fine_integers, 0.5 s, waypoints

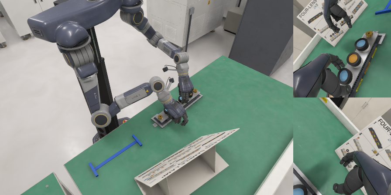R 482 -59 103, 0 0 -100, 100 -9 0, 59, tips 15 10 125, 23 84 125, 7 84 125, -10 40 66, -21 39 60. L 442 138 67, 2 1 -100, -64 77 -1, 54, tips 15 -12 124, 24 -81 125, 6 -81 125, -10 -41 61, -22 -39 55. Base. Camera 653 -660 906, -35 60 -72, 88 47 -3
48207,-5890,10277,-23139,-21241,-10,5900,1490,978,12451,2347,8383,12536,658,8373,12534,-969,4020,6606,-2149,3891,5968,44240,13841,6682,-10589,29356,-4,5407,1507,-1205,12444,2385,-8123,12524,618,-8101,12493,-1025,-4084,6098,-2192,-3916,5528,0,0,0

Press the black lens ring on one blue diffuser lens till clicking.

48198,-5903,10281,-23140,-21241,-5,5972,1495,917,12452,2345,8402,12537,656,8392,12537,-973,4030,6558,-2093,3973,5908,44324,13850,7938,-10669,29570,-42,2756,1636,-3333,12122,2265,-6905,12429,616,-6875,12374,-1021,-4057,6331,-2138,-3904,5763,0,-1,-2
